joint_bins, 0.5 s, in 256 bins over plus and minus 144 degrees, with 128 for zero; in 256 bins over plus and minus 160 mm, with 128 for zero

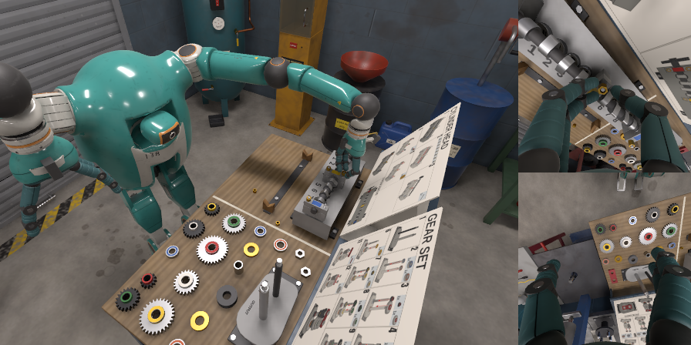R joints 126 85 -84 96 -62 107 131, 418 -319 1205, 0 0 -100, 0 100 0, 126, tips 0 -75 146, 12 74 147, -12 74 147. L joints 99 46 -84 30 -78 90 -28, 642 346 981, -1 -1 -100, 84 -55 0, 16, tips 0 18 145, 12 -16 146, -12 -15 146. Torso joints 470. Base. Camera 901 -342 1629, -49 53 -70, 73 69 1

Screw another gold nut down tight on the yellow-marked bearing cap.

128 128 128 128 128 128 128 255 128 128 128 128 128 128 128 128 128 128 128 127 128 129 128 182 31 128 128 128 128 128 128 128 128 128 128 128 128 128
